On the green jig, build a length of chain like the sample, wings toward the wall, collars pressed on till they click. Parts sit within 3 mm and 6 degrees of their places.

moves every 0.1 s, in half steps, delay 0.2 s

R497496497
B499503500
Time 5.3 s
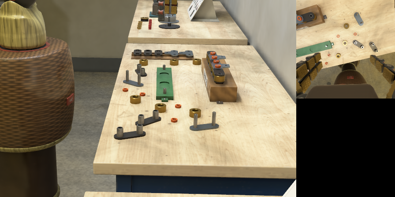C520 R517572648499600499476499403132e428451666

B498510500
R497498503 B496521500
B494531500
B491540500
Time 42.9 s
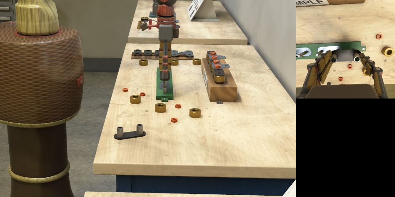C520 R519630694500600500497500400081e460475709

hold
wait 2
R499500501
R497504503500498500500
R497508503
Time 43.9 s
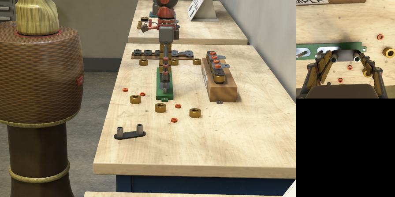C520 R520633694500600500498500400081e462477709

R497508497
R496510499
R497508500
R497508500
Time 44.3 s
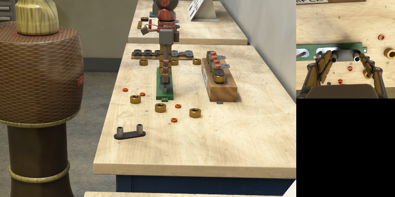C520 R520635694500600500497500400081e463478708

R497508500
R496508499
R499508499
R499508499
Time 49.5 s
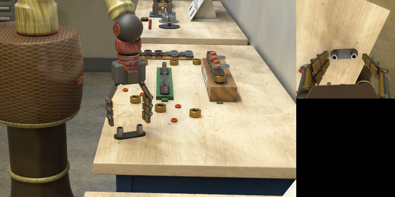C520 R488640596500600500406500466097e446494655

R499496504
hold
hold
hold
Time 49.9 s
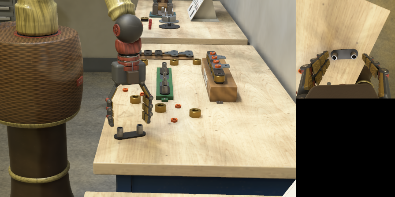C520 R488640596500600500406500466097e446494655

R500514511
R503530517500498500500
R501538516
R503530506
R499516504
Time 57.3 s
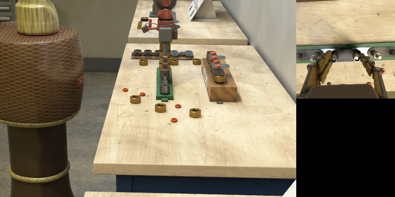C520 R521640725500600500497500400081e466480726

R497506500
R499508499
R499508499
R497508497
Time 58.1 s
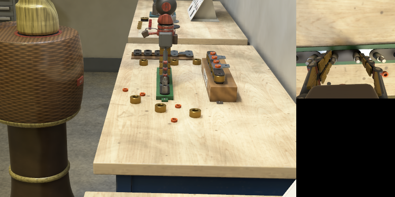C520 R521644725500600500497500400081e469483726

hold
R496498499500500500510
hold
hold
hold
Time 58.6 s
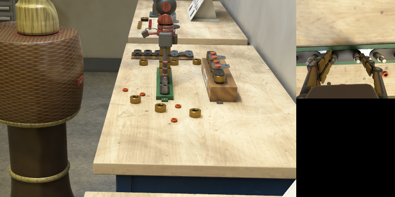C520 R521644725500600500497500400081e469483725

hold
hold
R499484499
R499460499
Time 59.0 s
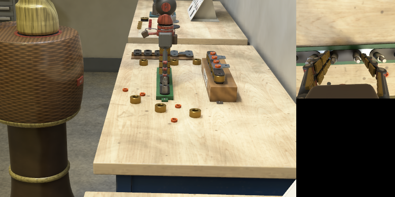C520 R521644725500600500497500400091e469483725

R494436489500500500463
R482426470
R468436445
R458462421
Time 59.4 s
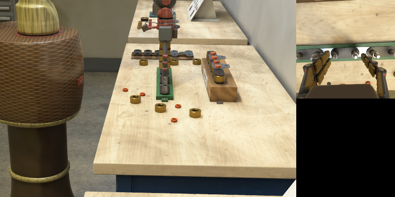C520 R520636724500600500498500400091e465479725

R450486404
R447498398
R447498398
R445498399
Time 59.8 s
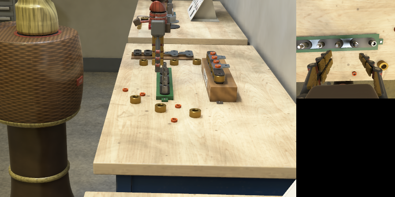C520 R512630708500600501498501400076e456472718

R445500399
R444506401
R447516401
R450530406
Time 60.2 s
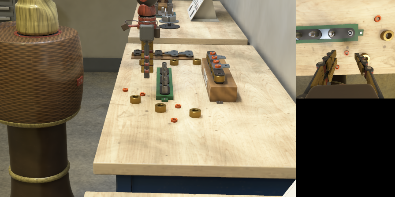C520 R501630689500600501498501400054e451471707

R458540423496502501500
R472546452
R489538477
R494522494
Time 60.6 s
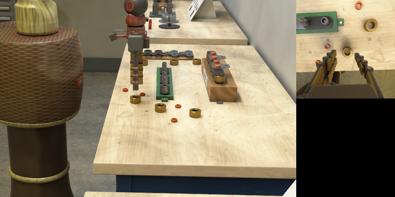C520 R492636672500600501497501400054e449474696

hold
hold
hold
hold
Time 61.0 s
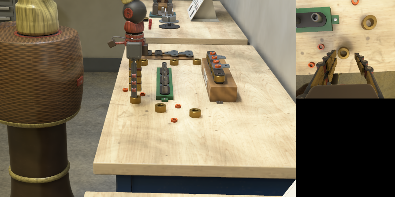C520 R491641670500600500497500400054e451477693

hold
R503512506
R506528511
R503536511
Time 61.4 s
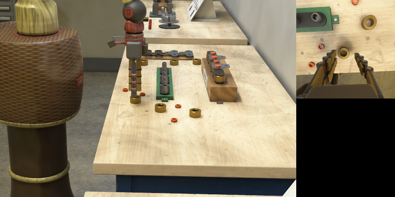C520 R491641670500600500497500400054e452477693

R501530504
R499516501
hold
hold
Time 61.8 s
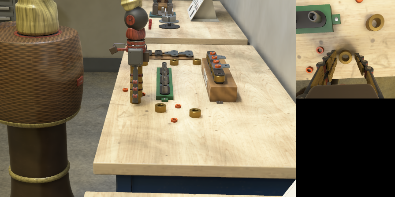C520 R492648672499600500497500400054e456482692

R497496500501500499476
hold
R497498500500500500500
hold
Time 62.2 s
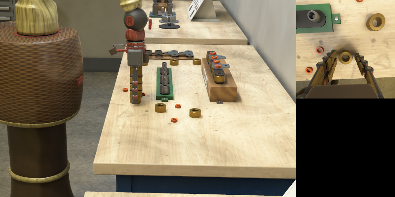C520 R492648672500600500497500400054e456482692

hold
hold
hold
hold
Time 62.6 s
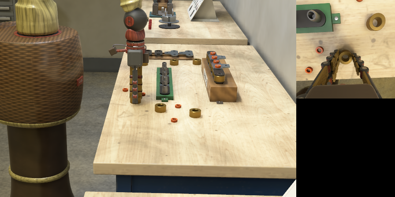C520 R492648672500600500497500400038e456482692

R499492501
R500470500500500500490
R504442501
R520418511
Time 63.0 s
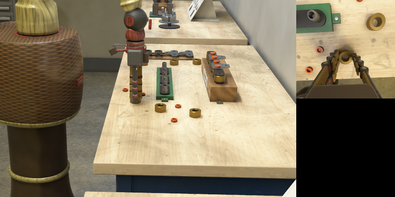C520 R492648672500600500497500400038e456482692

R538414524
R565432537
R585460546
R596486552
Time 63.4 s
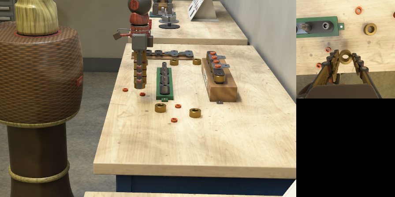C520 R497633674500600500497500400038e450474698

R592500547
R565516537
R538522521
R511516509
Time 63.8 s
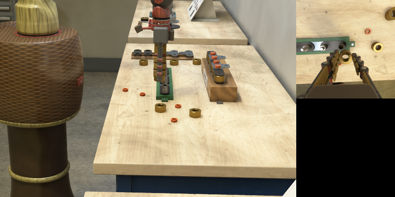C520 R516631684499600499497499400038e458475704

R501504501
hold
hold
hold
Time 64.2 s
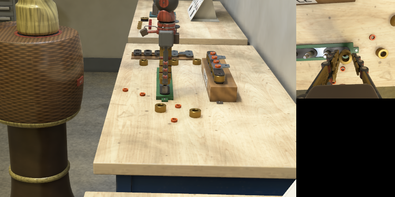C520 R519634686500600500497500400038e462478704

R499498499
R499502501
R499506501
R499508501
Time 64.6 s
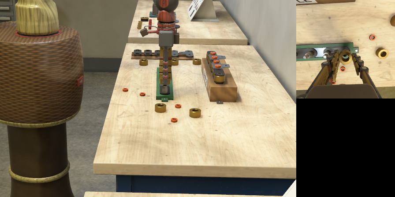C520 R519634686500600500497500400038e462479704

R499508499
R497508500
R497508500
R497508500
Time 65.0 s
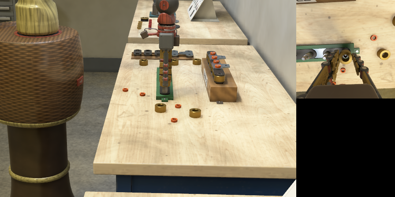C520 R519637686500600500497500400038e463480704

R499508499
R499508499
R497508500
R496510499
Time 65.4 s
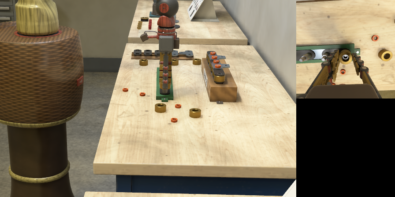C520 R520639686500600500497500400038e464482704

R496510499
R497510500
R497508500
R499506499
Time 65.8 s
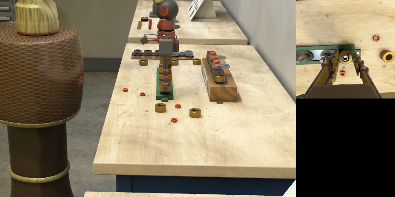C520 R519642686500600500497500400038e466483703

R499500499
hold
hold
R499500499500500500510
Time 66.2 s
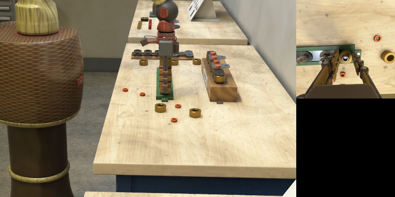C520 R519643686500600500497500400038e467484703

hold
hold
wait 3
Re518492496
hold
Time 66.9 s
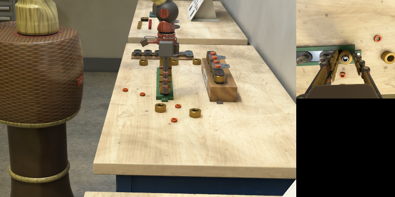C520 R519644686499600500497500400047e467485703

R497488500
R497464500
R496438493501500499506
R492428472
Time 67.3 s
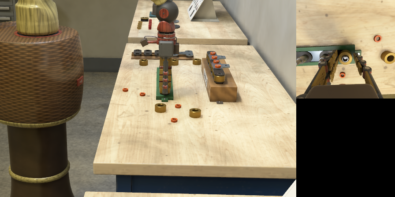C520 R519643686499600500497500400048e468484703

R489436443
R486462415
R485486397
R484502390499500501500
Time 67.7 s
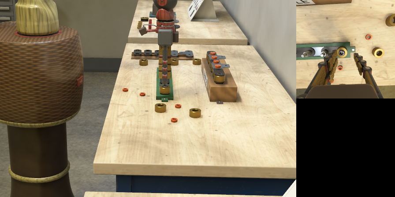C520 R518631681501600500497500400051e460476702

R482512394
R481528404
R484544424
R490550453
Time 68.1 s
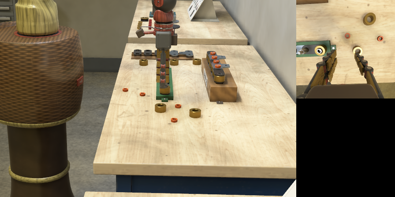C520 R516630660500600501497501400054e458478691

R496542482
R497522497
hold
R499496501
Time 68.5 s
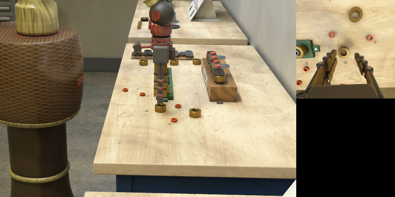C520 R514640649500600501497501400054e461485683

hold
hold
hold
R500496503
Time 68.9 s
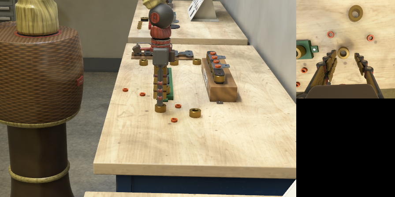C520 R513641649500600500497500400054e462486682

R499496504
hold
hold
hold
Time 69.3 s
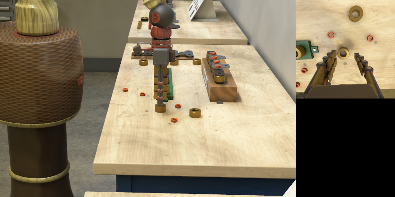C520 R514641649500600500497500400054e462486683

R501512507
R503528514
R501536513
R500530506
R497516503
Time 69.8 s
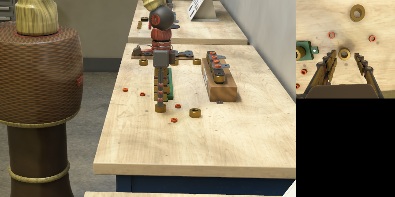C520 R514644650500600500497500400054e463488683

hold
hold
R497496503500500500476
R499498501
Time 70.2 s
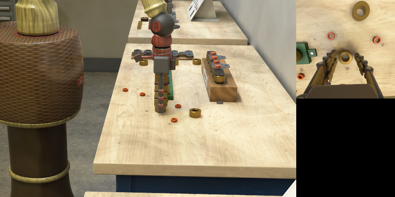C520 R514648651500600500497500400054e465491682

hold
hold
hold
hold
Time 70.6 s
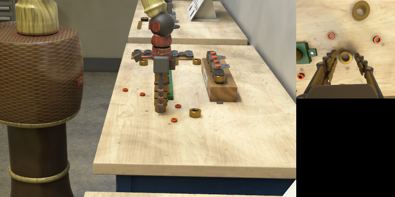C520 R514648651500600500497500400054e465491682

hold
hold
hold
hold
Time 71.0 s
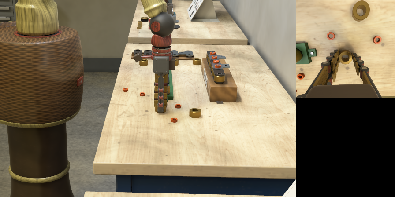C520 R514648651500600500497500400038e465491682

R499492501
R497470503
R499442507
R503414523
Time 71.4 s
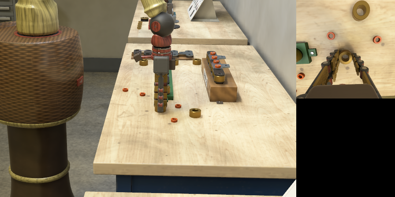C520 R514648651500600500497500400038e465491682

R504406544
R507418572
R508440593
R509464606
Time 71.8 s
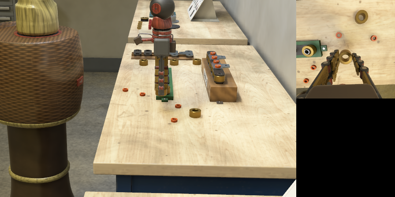C520 R515632656500600499497499400038e459481688

R511480610
R508492613
R511496613
R508500610
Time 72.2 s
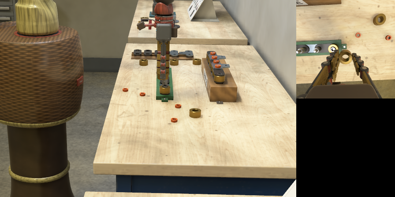C520 R517626677500600499497499400038e457474700

R508506602
R504520575
R503530545
R500522517
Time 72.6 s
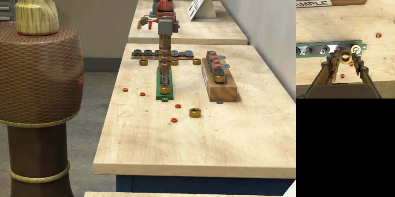C520 R519627698500600499497499400038e458472711

hold
R497496497
hold
hold
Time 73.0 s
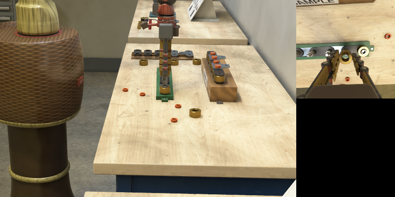C520 R520631702500600500497500400038e461475713

hold
hold
hold
R497496497
